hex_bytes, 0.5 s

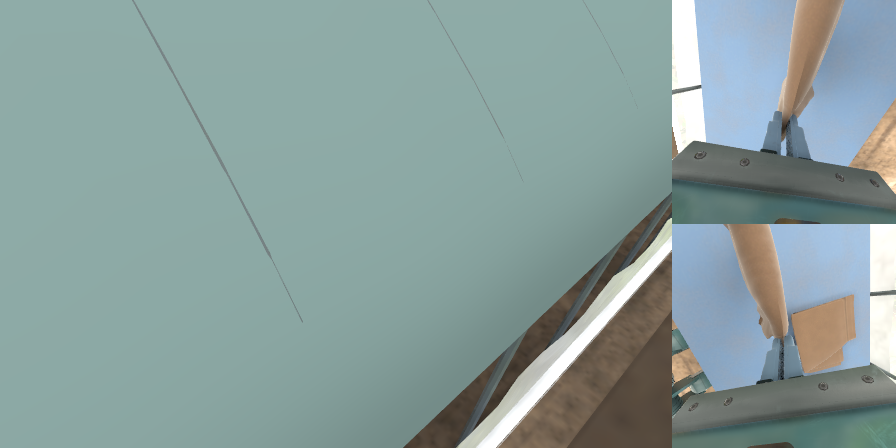R 85 755 1130, 22 97 -10, 60 -22 -77, 4. L 271 753 1281, 14 98 -17, -62 22 75, 8. Base. Camera 1065, 1 66 75, 100 -2 0

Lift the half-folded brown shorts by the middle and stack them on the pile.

5CE99081E6787FA7FCFFFA336818559A28007FEF48800800800
